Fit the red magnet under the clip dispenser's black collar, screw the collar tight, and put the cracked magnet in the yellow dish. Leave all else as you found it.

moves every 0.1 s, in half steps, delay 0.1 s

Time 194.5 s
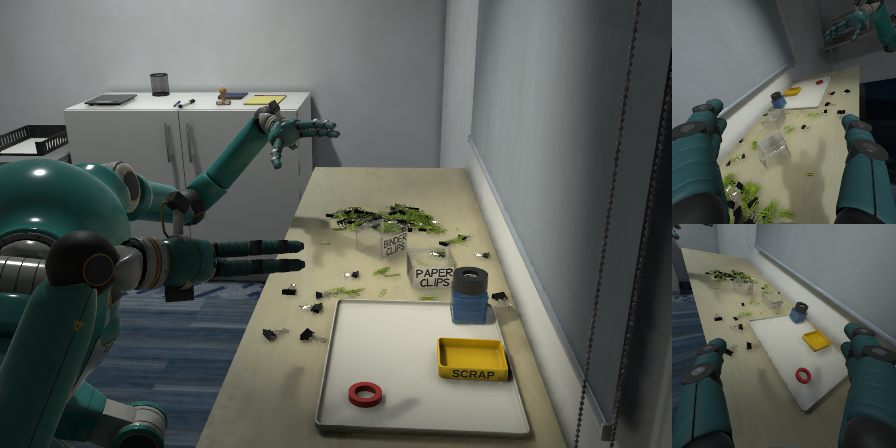C521 R471585445567529568574467441126t500425646i512574647m488574647e403630373 L483586601543507410417543463126t500575645i512426647m488426647e406633637

hold
R500496500 L500496500
R500488500e493484498 L500486500e502490499
R497476500e486470496 L497474500e502478496
R497466500e486458496 L497466500e500468494
R499456498e489452496 L500458500e502460496
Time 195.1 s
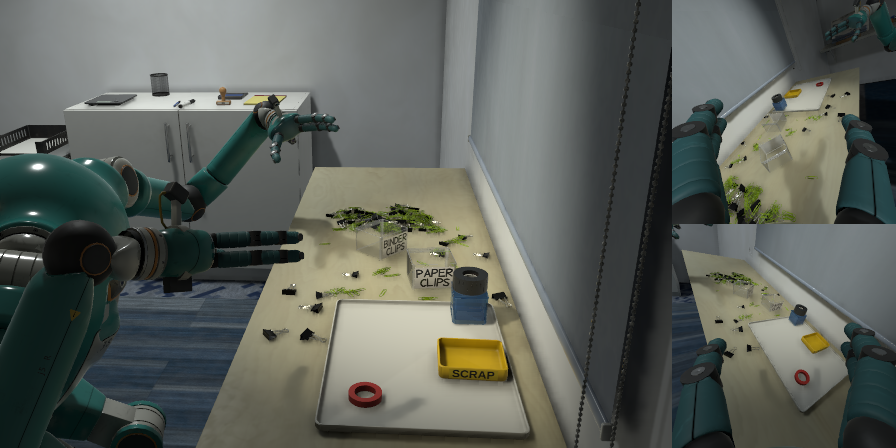C521 R470581445567528568574467441126t500425646i512574647m488574647e402627372 L483581601543507410417543464126t500575645i512426647m488426647e406630636

R500448500e493444495 L500448500e503452497
R500444500e495442494 L500444500e504450499
R500452500499500498500e493448495 L500452500500500497500e502454499
R500458500e493456498 L500458500e500458497
R500456500e496454498 L500456500500500500500e502458496
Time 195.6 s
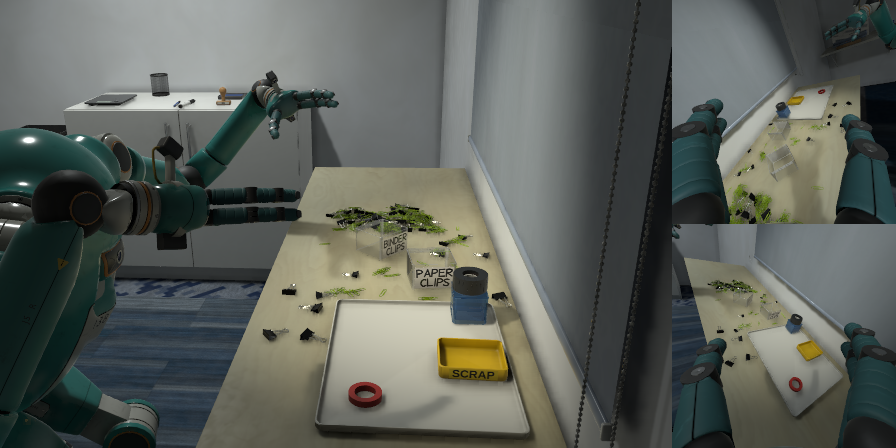C521 R470567445567528568574467441126t500425646i512574647m488574647e401611371 L483568601543506410418544464126t500575645i512426647m488426647e407618636

R500454500e496452498 L500454500e503454497
R500456500e493454498 L500456500e500456497
R500458500e493456498 L500458500e500456497
R500454500e496454498 L500454500e500456497
R500454500e496454498 L500454500e500456497
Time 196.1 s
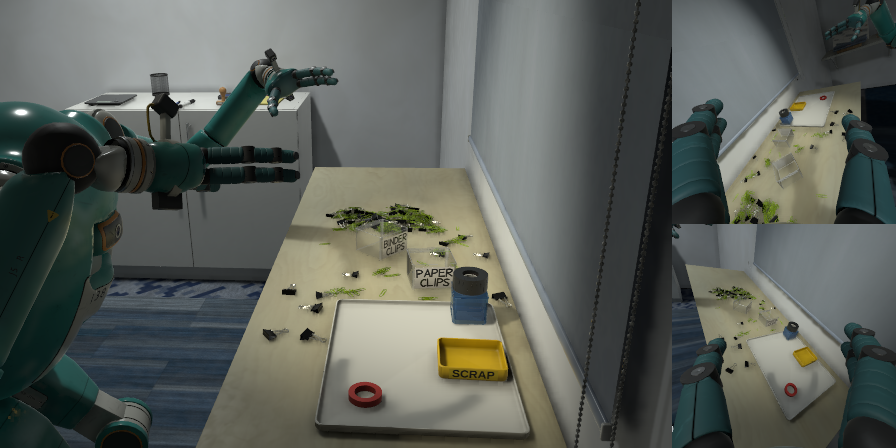C521 R470555445567528568574466441126t500425646i512574647m488574647e399599370 L483556601543506410418543464126t500575645i512426647m488426647e407606635

R500456500e494454500 L500454500e500456497
R500456500502500499500e493454498 L500456500e500456497
R500460500e493458498 L500460500e499460496
R500464500e494460500 L500464500e499462496
R500464500e494460500 L501464502e498462494
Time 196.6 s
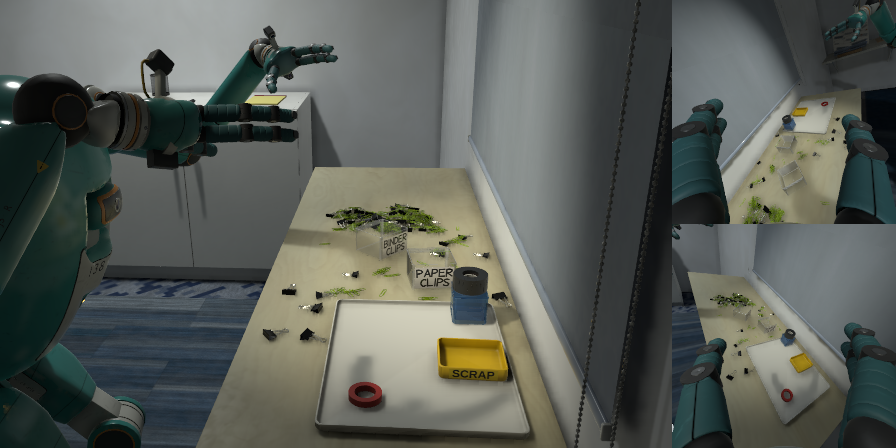C521 R470543445567527569574466441126t500425646i512574647m488574647e398586370 L483544601543506410418543464126t500575645i512426647m488426647e408594634

R500466500e493458501 L501466502e498462494
R500472500498500501500e490462501 L500474500e495464491
R503484500500500503500e487472503 L502486499e494472490
R503496500e491486502 L503498500
L503504500500500503500
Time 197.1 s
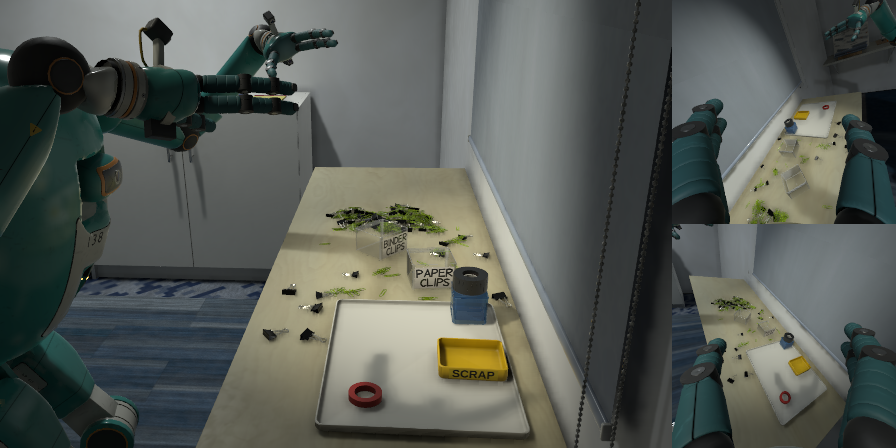C521 R471536445567528569574467441126t500425646i512574647m488574647e396576370 L483537601543506410418544464126t500575645i512426647m488426647e407584632

R500500500
hold
hold
hold
B507501506
B520503517
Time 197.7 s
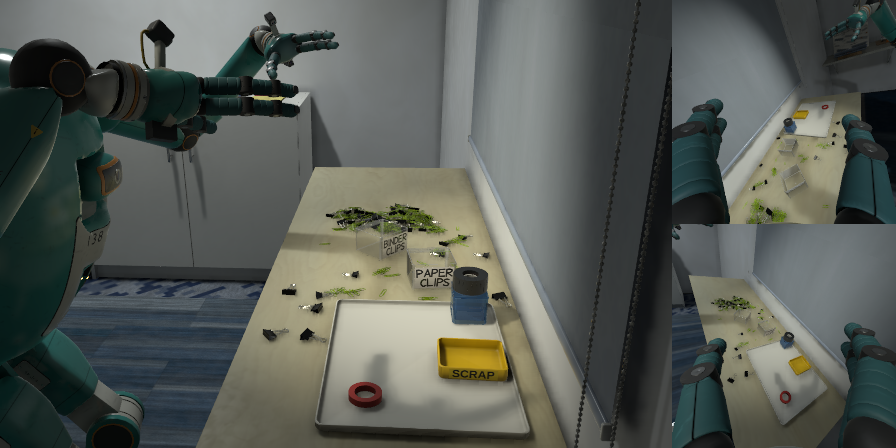C521 R471537445567528569574467441126t500425646i512574647m488574647e395576370 L483538601543507410417542464126t500575645i512426647m488426647e407584632

B536506529
B547508538
B552509541
B548509539
B539507532
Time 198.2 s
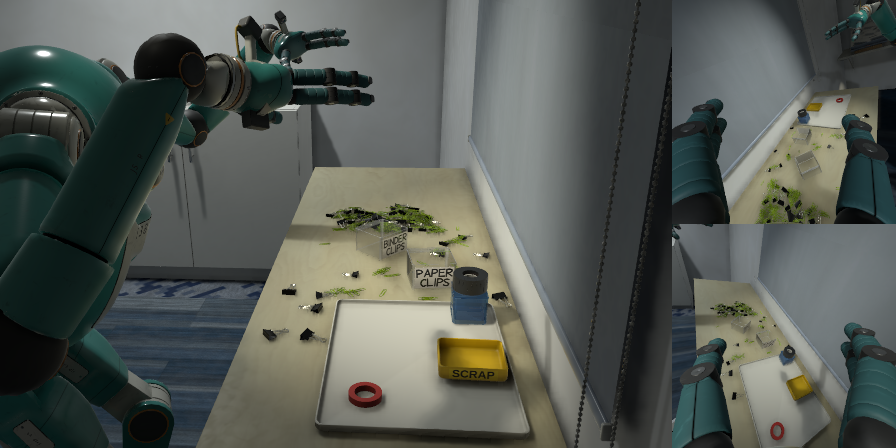C521 R496537463559528575580467450126t500425646i512574647m488574647e429576380 L491538619553507415421542455126t500575645i512426647m488426647e411584641

B524504521
hold
hold
hold
hold
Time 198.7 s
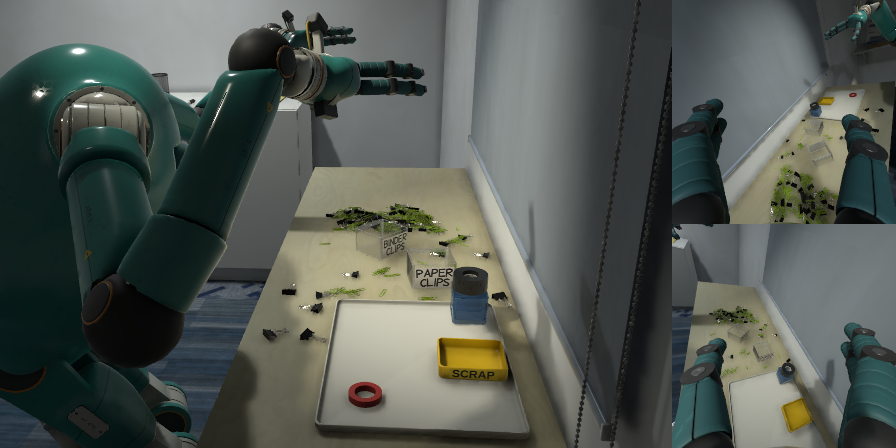C521 R509537475554528579583467455126t500425646i512574647m488574647e448576387 L494537631558507419425542450126t500575645i512426647m488426647e413584647

hold
hold
hold
R505504503494498500500t500501500i500499500m500499500 L502506480501502502500t500498500i500502500m500502500
R516512507487496497500t500510500i500490500m500490500 L508518460501502504500t500490500i500510500m500510500
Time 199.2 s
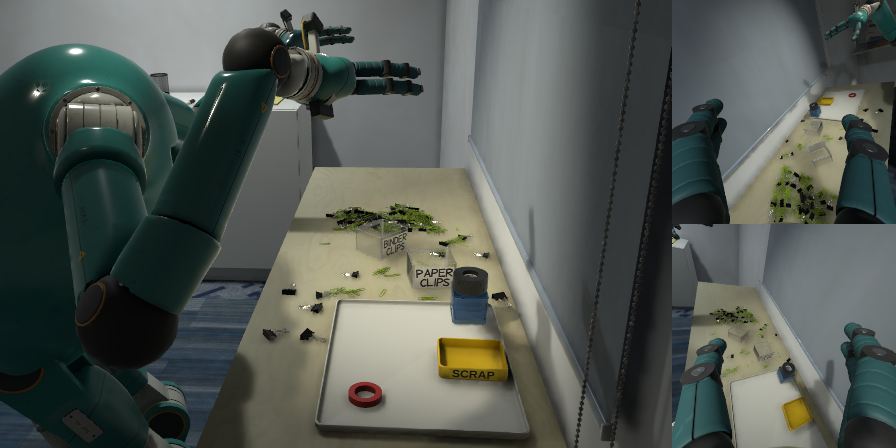C521 R509537474554528579583467455126t500425646i512574647m488574647e448576387 L494537630558507419425542450126t500575645i512426647m488426647e413584647

R527520514479494494500t500512500i500488500m500488500 L511530436500504506500t500488500i500512500m500512500
R537528519471492490500t500510499i500489499m500489499 L513540416501506507500t500489500i500511500m500511500
R542536522464488488500t500508499i500490499m500490499 L514548405502508509500t500492500i500511500m500511500
R546544524460484489500t500506500i500489500m500489500 L514552405502508509500t500494500i500511500m500511500
R547548525458482491500t500506500i500488500m500488500 L515552406501508510500t500495500i500511500m500511500
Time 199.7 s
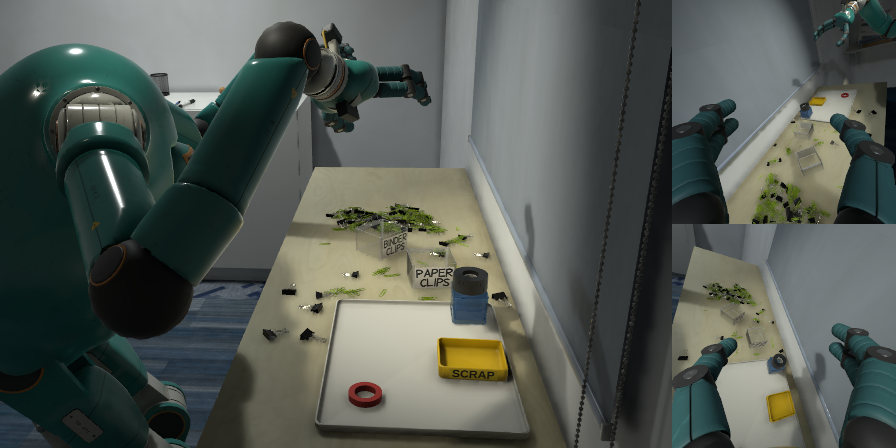C521 R517543479551542575583453470103t500439645i512558647m488558647e453565387 L497546612554511416420538454102t500560646i512441647m488441647e414591643

R545548525461482491500t500506500i500488500m500488500 L515552409501508510500t500494500i500504500m500504500
R537540519468484493500t500507500i500495500m500495500 L511544426501508507500t500493500i500503500m500503500
R527532514474486493500t500508500i500495500m500495500e511414509 L508536441501506504500t500501500i500503500m500503500
R523528515478486495500t500509500e507414512 L507532450501504504500t500489500i500513499m500513499
R523528512479488497500t500499500e520446517 L507530452501504504500t500497500i500501500m500501500
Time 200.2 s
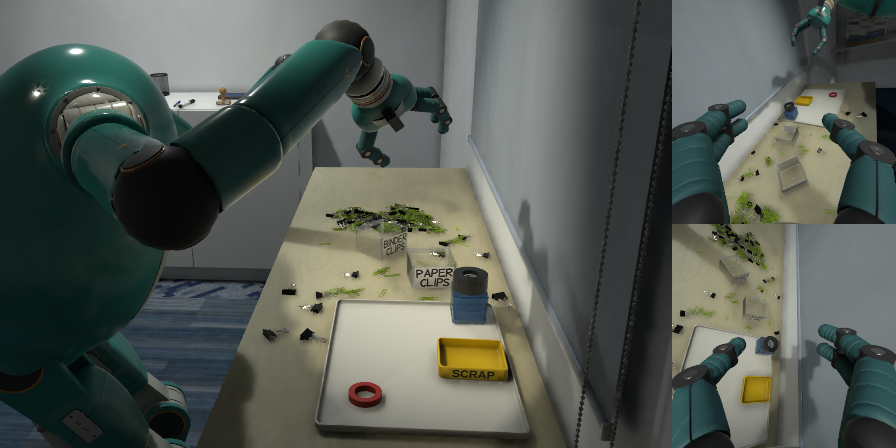C521 R527555485544561565581441501079t500449646i512545647m488545647e460543389 L501559590547516413414533460084t500553646i512451647m488451647e416598637

R525524511481488495500t500510500i500489499m500489499e538496520 L507530452501504504500t500491499i500504500m500504500
R523528512479486497500t500503500i500499500m500499500e553536523 L508532451500504506500t500502499i500495500m500495500
R522530513479486497500t500504500 L508532451501504507500i500496500m500496500
R527536517476482497500 L509538443501506507500
R535544520469476497500 L511548426501508507500t500501500
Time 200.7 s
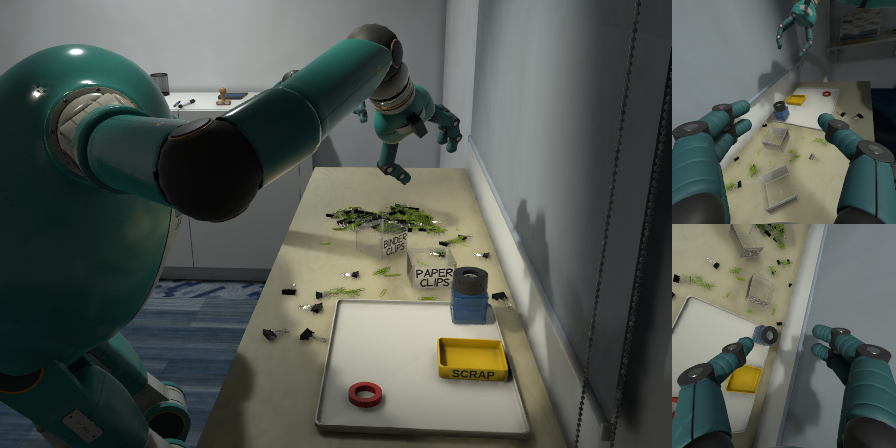C521 R534563488539572557577440522066t500457646i512540646m488540646e470542395 L504568576542519411411528463076t500548645i512454647m488454647e419602632

R541554523465472498500 L514560415502508509500
R541556523463468500500 L515562412501508510500
R538556523463466500500 L513564413501508510500
R536558522466466500500 L513564413501508510500
R536560522466466503500 L515566412501508510500
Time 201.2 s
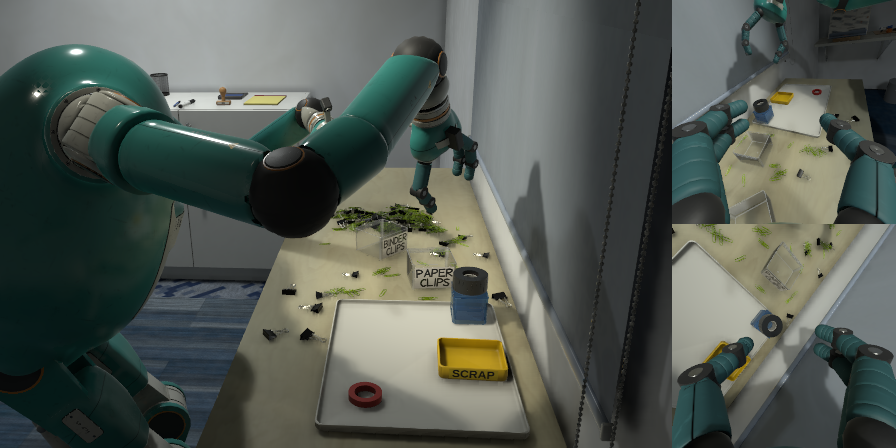C521 R544578493527587541565452560068t500457646i512542647m488542647e489552411 L508584554534522408407521471079t500549645i512452647m488452647e424608623

R535560520467464504500 L516566413501508510500
R534560519468462506500e539502569 L514568415501510510500
R531562518470462507500e535498570 L513568416501510510500
R528560515471464509500 L513570416502510512500
R522556513474466509500 L514572417500510513500
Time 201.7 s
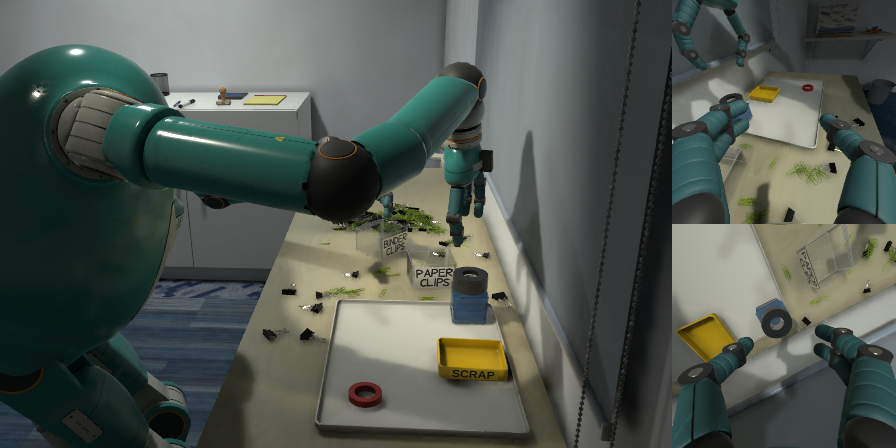C521 R553595498512597519540478589068t500457646i512542647m488542647e500555431 L512603530523525406403511480079t500549645i512452647m488452647e431613608

R516548510478470508500 L512568427499508511500
R511538507484474509500 L508560438501508510500
R507528505490480506500 L507548452501506507500
R504522502493488504500 L504536468500504506500
R500512500494494502500 L503520485500502503500
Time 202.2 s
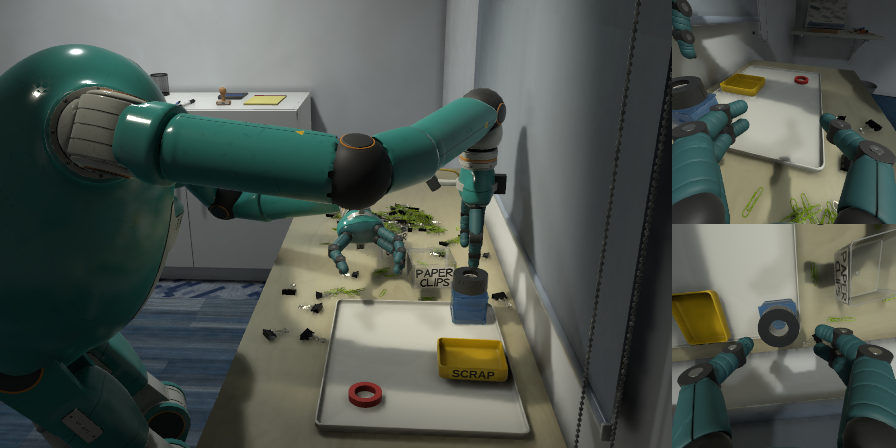C521 R557607500501600502515497599068t500457646i512542647m488542647e504557446 L515620511512526404401502488079t500549645i512452647m488452647e438614594

R500504500 L500508494
hold
hold
hold
R495504494
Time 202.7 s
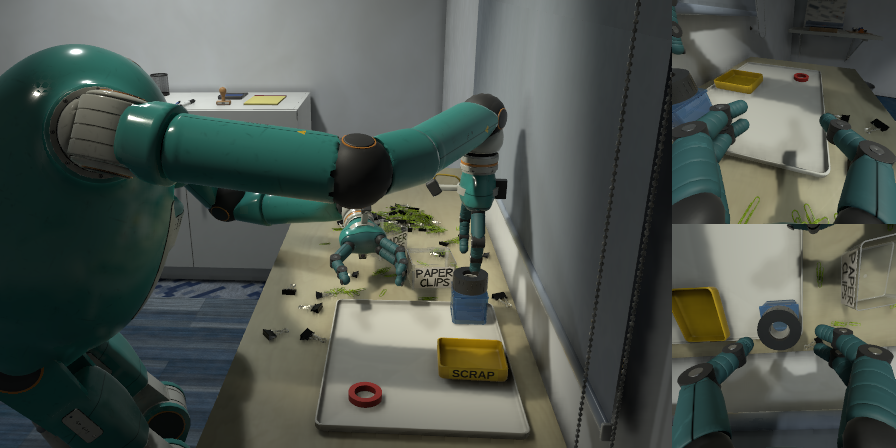C521 R557609500500600500513500599068t500457646i512542647m488542647e505557448 L515623509511526404401500489079t500549645i512452647m488452647e439614592

R493512488
R495526491
R499536496t500504500i500496500m500496500
R500536500t500511500i500489500m500489500
R500530500t500509499i500493500m500493500
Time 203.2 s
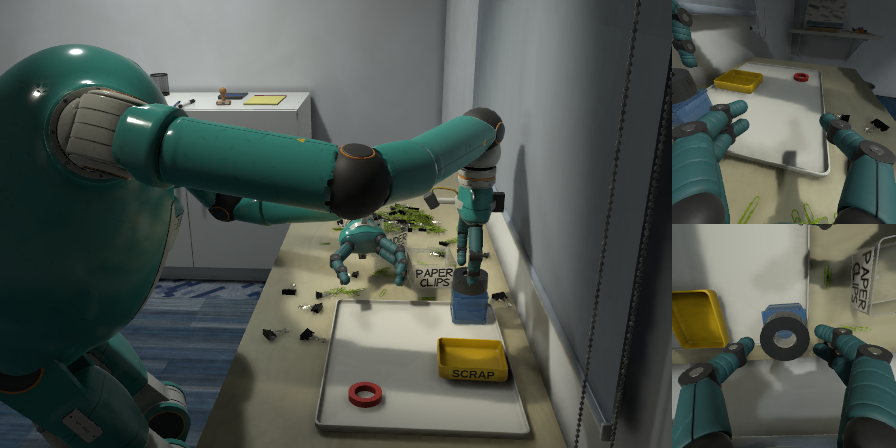C521 R556615499500600500513500599064t500459646i512540647m488540647e504560446 L515623509511526404401500489079t500549645i512452647m488452647e439614592

R500518500t500502500i500498500m500498500
R500506500500498500500t500504499i500497499m500497499
Rt500517497i500487498m500487498
Rt500529491i500478495m500478495
Rt500533488i500475493m500474493
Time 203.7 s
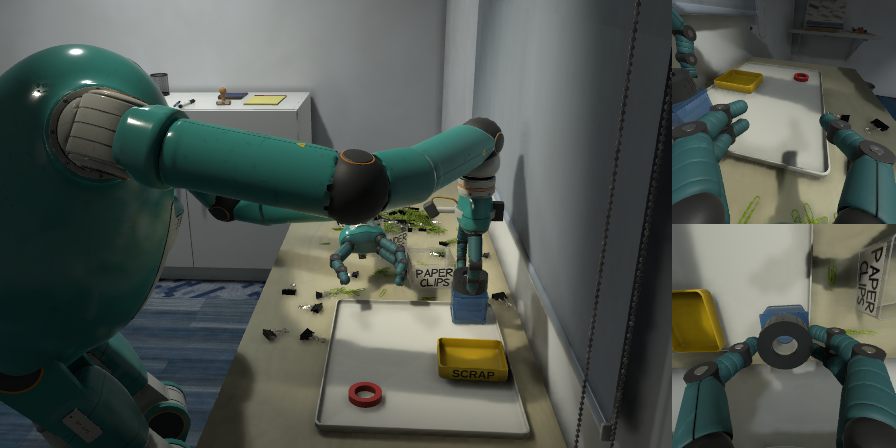C521 R556618499500600500512500599051t500466645i512533646m488534646e504562446 L515623509511526404401500489079t500549645i512452647m488452647e439614592

Rt500530490i500478495m500477495
R497500500t500526492i500479495m500479495
R483492496500496500500t500524493i500481496m500480496
R464484491500492500500t500523494i500482496m500481496
R432480484500488500500t500522494m500482496
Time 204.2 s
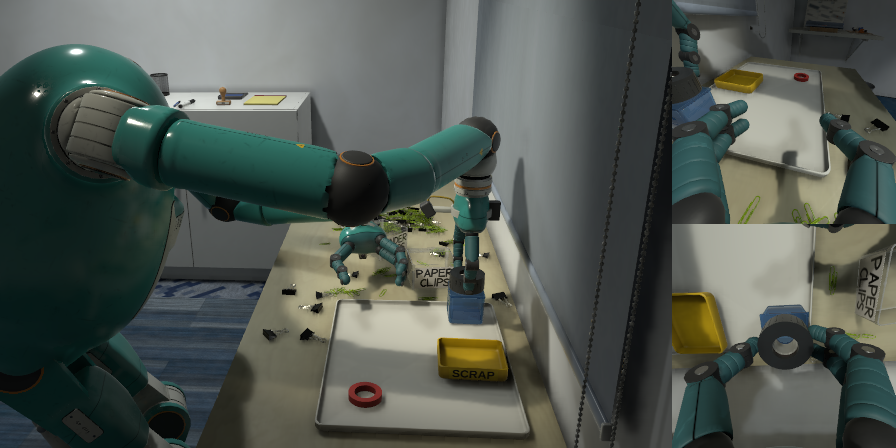C521 R553617498500600500510500600050t500467645i512533646m488534646e503562444 L515623509511526404401500489079t500549645i512452647m488452647e439614592

R405482478500486500500t500521494i500483496e474490423
R397486474500488500500t500521495i500483497e470488424
R398490476501488502500m500483497e470490434
R411496478501490502500
R424504481500490503500t500521495i500484497
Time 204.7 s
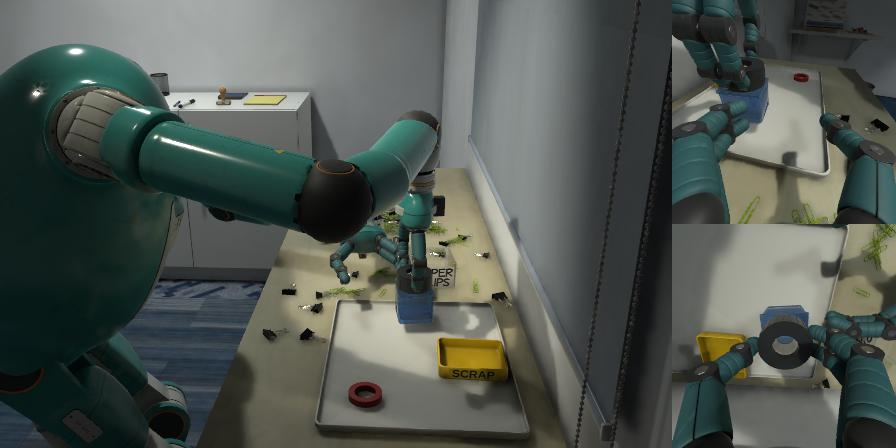C521 R528614492501600500498500600051t500466645i512533647m488534646e497560426 L515623509511526404401500489079t500549645i512452647m488452647e439614592

R442510486500492503500
R455516490501492502500t500520495m500484497
R475518495t500519495i500485497
R490516498498498501500
R498510501498498501500
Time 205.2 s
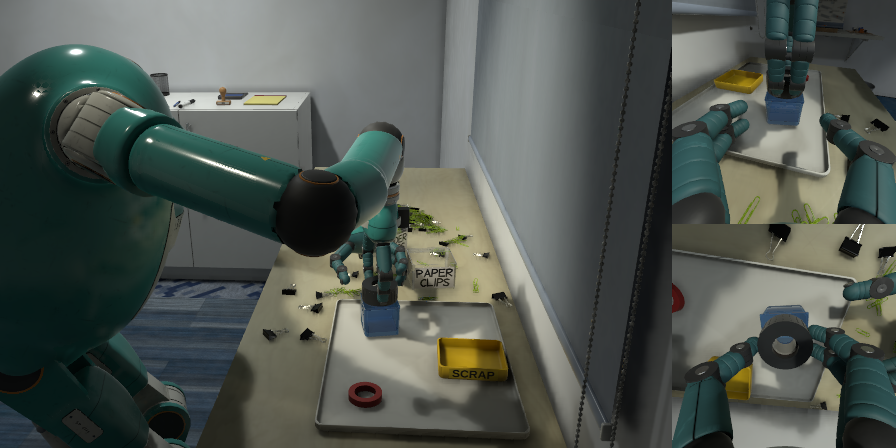C521 R516617488501600500492500600051t500466645i512533647m488534647e492560418 L515623509511526404401500489079t500549645i512452647m488452647e439614592

hold
hold
L501510489
L503522476
L504530458
L505532446
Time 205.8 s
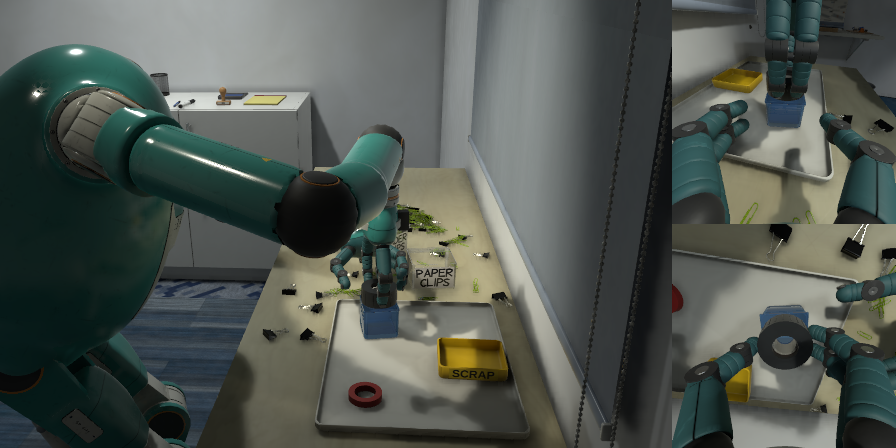C521 R516618488500600500491500600051t500466645i512533647m488534647e492561418 L515625506510526404401500489079t500549645i512452647m488452647e439614590

L505524446
L504514455
L503506466
L502502477
hold
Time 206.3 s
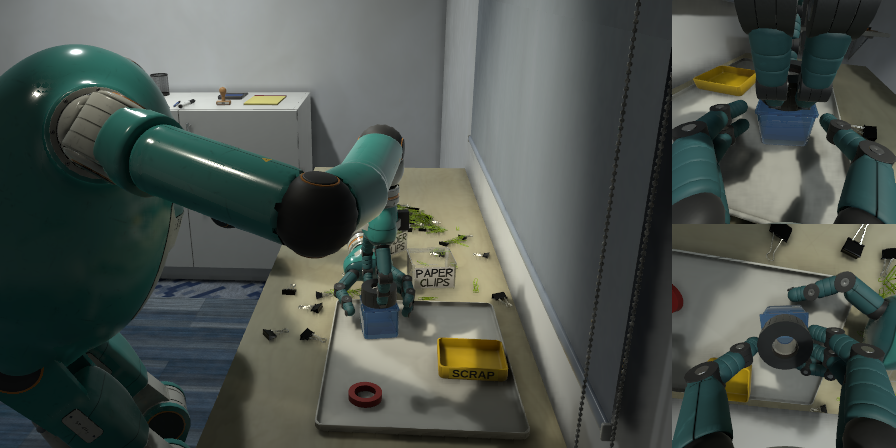C521 R516618488500600500491500600051t500466645i512533647m488534647e492561418 L517631494510526404401500489079t500549645i512452647m488452647e442614581

L502500499
hold
Lt500491500i500508500m500508500
Lt500487500i500512500m500512500
Li500512500m500512500
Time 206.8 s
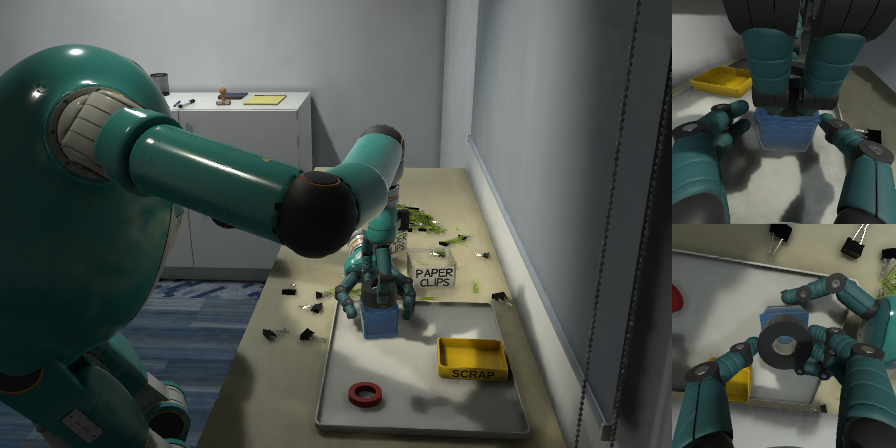C521 R516618488500600500491500600051t500466645i512533647m488534647e492561418 L517631492510526404401500489071t500544645i512456647m488456647e442614580

Lt500489500i500512500m500512500
Lt500498500i500501500m500501500
Lt500487497i500507498m500507498
Lt500474493i500517496m500517496
Lt500465488i500525493m500525493
hold
L501500502501500502500t500463486i500528492m500528492
hold
